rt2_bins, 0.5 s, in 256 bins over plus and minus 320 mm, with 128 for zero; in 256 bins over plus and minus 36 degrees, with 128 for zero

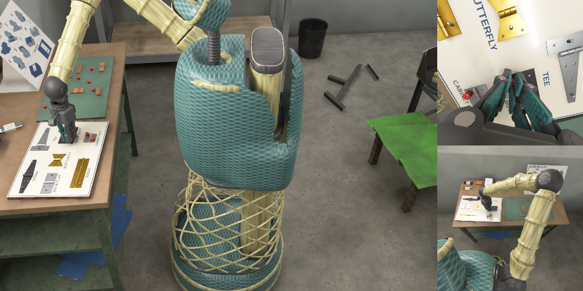R 623 37 46, 0 0 -100, 87 -49 0, 8. Base. Camera -40 1354 1208, 4 -74 -67, -100 -5 0

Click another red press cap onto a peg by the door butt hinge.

0 128 128 128 128 128 128 209 128 128 128
